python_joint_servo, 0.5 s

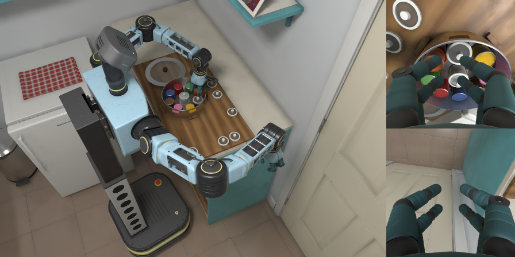R joints -24 109 13 101 -76 69 106, 454 -442 151, 11 0 -99, 0 100 0, 26, tips 19 -21 131, 19 21 131, -19 21 131, -19 -21 131. L joints 92 27 -97 98 -87 90 -76, 441 81 113, -6 9 -99, -84 -54 0, 25, tips 19 21 131, 19 -21 131, -19 -19 131, -19 19 131. Torso joints 752. Base. Camera -129 -873 1337, 28 51 -81, 85 -53 -4
right.servo_j([-0.413, 1.911, 0.233, 1.763, -1.329, 1.212, 1.844])
right.gripper.move(0.026)
right.move_thumb(0.019, -0.021, 0.131)
right.move_index(0.019, 0.021, 0.131)
right.move_middle(-0.019, 0.021, 0.131)
right.move_ring(-0.019, -0.021, 0.131)
left.servo_j([1.612, 0.478, -1.700, 1.717, -1.526, 1.564, -1.334])
left.gripper.move(0.025)
left.move_thumb(0.019, 0.021, 0.131)
left.move_index(0.019, -0.021, 0.131)
left.move_middle(-0.019, -0.019, 0.131)
left.move_ring(-0.019, 0.019, 0.131)
torso.move(0.752)
base.move(0.000, 0.000, 0.000)

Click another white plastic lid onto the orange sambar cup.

right.servo_j([-0.413, 1.911, 0.232, 1.764, -1.330, 1.212, 1.844])
right.move_thumb(0.019, -0.021, 0.130)
right.move_index(0.019, 0.021, 0.130)
right.move_middle(-0.019, 0.021, 0.130)
right.move_ring(-0.019, -0.021, 0.130)
left.servo_j([1.568, 0.310, -1.684, 1.242, -1.488, 1.562, -1.132])
left.gripper.move(0.026)
left.move_index(0.019, -0.021, 0.130)
left.move_middle(-0.019, -0.020, 0.131)
left.move_ring(-0.019, 0.020, 0.131)
